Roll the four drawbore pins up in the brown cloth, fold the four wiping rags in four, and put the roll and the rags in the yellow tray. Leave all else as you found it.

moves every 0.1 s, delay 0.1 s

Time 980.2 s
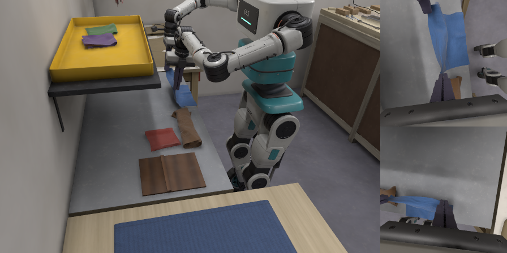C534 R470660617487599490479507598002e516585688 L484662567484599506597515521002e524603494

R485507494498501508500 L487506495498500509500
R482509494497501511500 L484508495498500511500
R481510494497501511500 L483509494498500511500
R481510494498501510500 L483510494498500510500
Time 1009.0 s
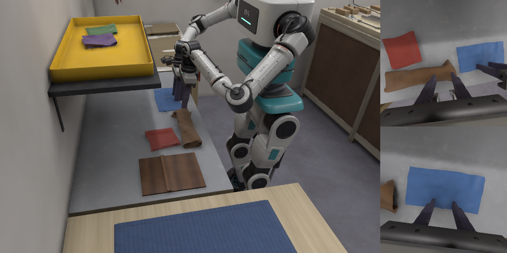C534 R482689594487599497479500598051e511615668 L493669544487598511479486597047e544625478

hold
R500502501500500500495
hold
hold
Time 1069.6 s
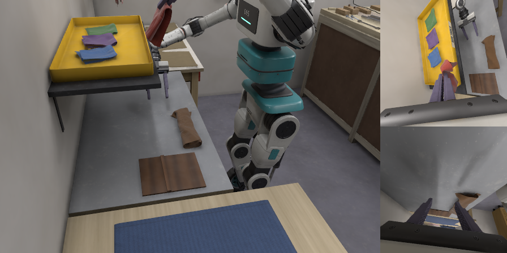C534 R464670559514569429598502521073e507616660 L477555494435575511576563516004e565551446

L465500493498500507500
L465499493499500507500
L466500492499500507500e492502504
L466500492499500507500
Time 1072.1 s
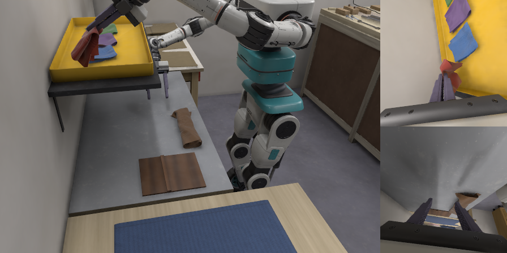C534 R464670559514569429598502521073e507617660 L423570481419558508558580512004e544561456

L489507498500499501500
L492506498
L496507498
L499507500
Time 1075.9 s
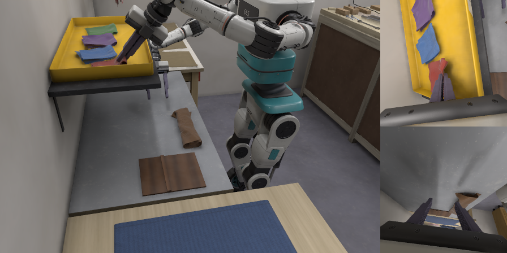C534 R464670559514569429598502521073e507616660 L443596485436577502576562517004e550565451

L507504503499499496500
L507504502500499495500
L506504501500500496500
L504503500500500497500
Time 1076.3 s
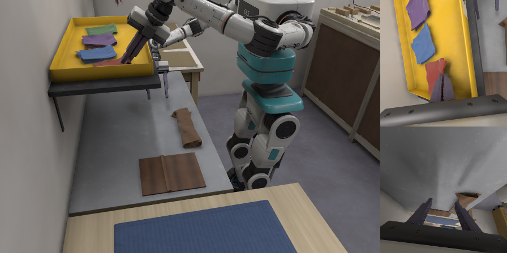C534 R464670559514569429598502521073e507616660 L446597486441581501580558518004e549564451

hold
hold
hold
L500500500500500499510
L499500500500500499511
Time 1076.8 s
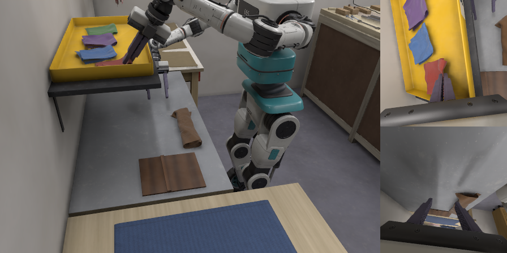C534 R464670559514569429598502521073e507616660 L447598486443582501581556518004e549564452

L499499500
L499499500500500499516
L499498500
L500498500
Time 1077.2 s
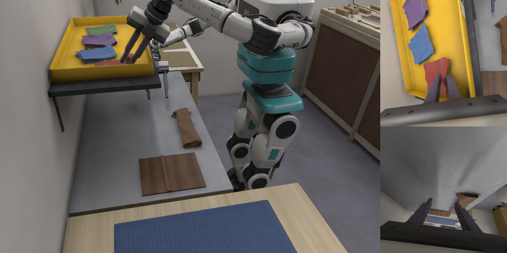C534 R464670559514569429598502521073e507616660 L447598486444583501582555518020e548564452

L502498500501500499500
L503498501501500498500
L505499501500500498500
L507499502500500497503
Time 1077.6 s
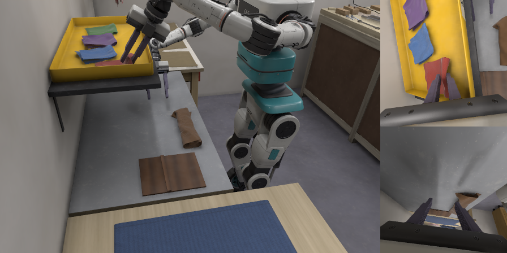C534 R464670559514569429598502521073e507616660 L447597486446584501583553518020e548563453

L508498502
L507497502501500498500
L507496501501500498500
L506493501500500498500
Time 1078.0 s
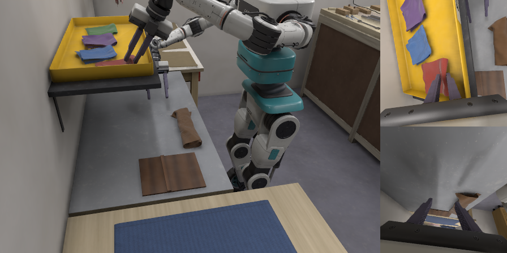C534 R464670559514569429598502521073e507616660 L450596487448585502584551518020e548562452

L507490501500500497500
L507488502
L507486502
L507484502500500499503
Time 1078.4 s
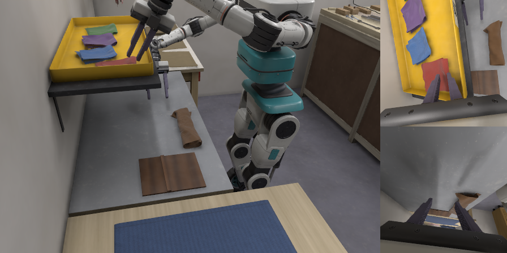C534 R464670559514569429598502521073e507616660 L454592487451587502586547519023e548560453

L507481501
L506480501e503488502
L504487501
hold
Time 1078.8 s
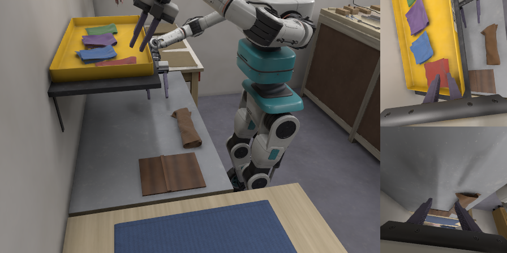C534 R464670559514569429598502521073e507616660 L457584488452588502586547519025e549556454

L500501500
hold
hold
hold
R503500500501500500500 L510494502500500499503
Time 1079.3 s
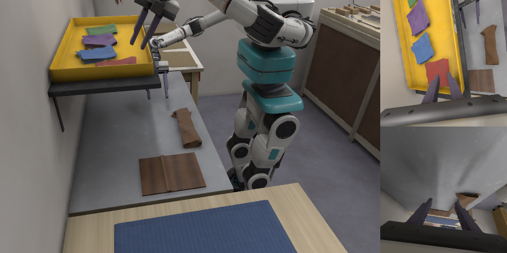C534 R464670559514569429598502521073e507616660 L457583488452588502586547519026e549555454

R507500501 L520487505501500499508
R511500502501500501500 L530483508501500498500
R513501502502500502500 L537485510501500497512
R514501501503500502500 L538492511501500496500
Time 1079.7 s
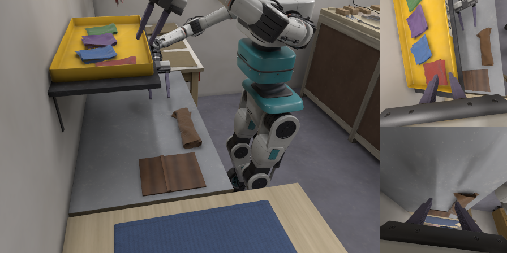C534 R467670559514570430598502521073e508616662 L465578490453588503587545519034e552554452

R515501500504500501503 L538499511501500495505e513497493
R516499498506500501500 L539510512501500494500e514500492
R516498496508501502500 L540520512501500493505e514505490
R517498493509501502500 L537529511501500493500e512509490
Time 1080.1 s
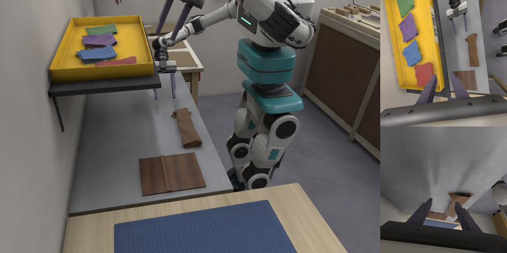C534 R473671559512575435598503521073e508615665 L482578495459591504590540520043e559553449

R516497492509500501500 L532534510502500493505e511512490
R514498492509500501500 L524536509502501492500e506513493
R513500492508500501500 L516536507502501492504e503513495
R512501492507500501500 L510537505502500493500
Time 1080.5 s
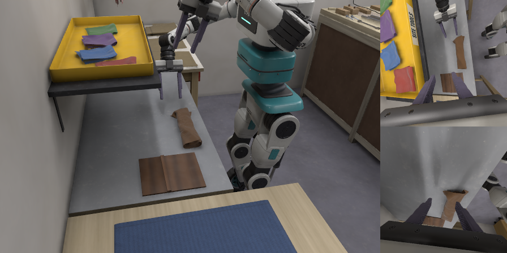C534 R479670557509582444598503521076e505612661 L495590499466594505593532521053e563558445

R511501493507500501503 L508539504501500494504
R510501493508499501500 L507542504501500494500
R510501492507499501500 L506544504501500494504
R508501491507500501500 L506545503502500495500
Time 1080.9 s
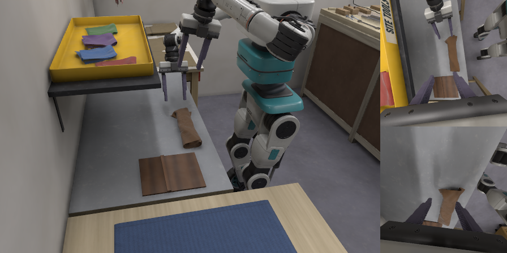C534 R485670553508588454598503521076e502611655 L499607502476597507595522521061e563564443

R508501492507500501500 L505545503502500495504e500515498
R507500492507500501500 L503545502501500495500e497513500
R507501492507501501500 L502544503501500495500e494514502
R506501492507500501500 L501543503501500496500
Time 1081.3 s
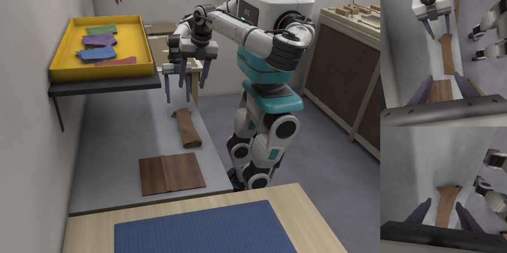C534 R488670550506593464598502522079e499610647 L501627503484598510597513521069e563571442

R506502492506500501500 L501542502501500497505
R506504492506500501500 L501541502501500498500
R506505492506500501500 L500541502501500498503
R505507492506500500500 L500542502500500497500
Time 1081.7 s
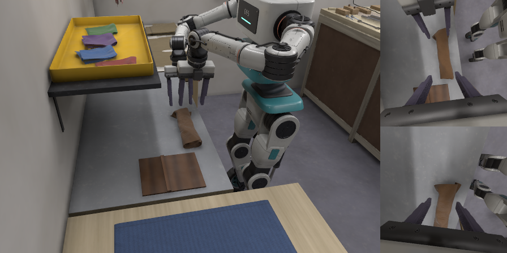C534 R491671546504597474598501521079e497609638 L502648504491599511597507521074e561579443

R504508492506500500500 L500542501500500497500e492513505
R504509492506500501500 L500542501501500498500
R504508492505500501500 L500540501501500498504
R503506494504500501500 L500532501500500498500
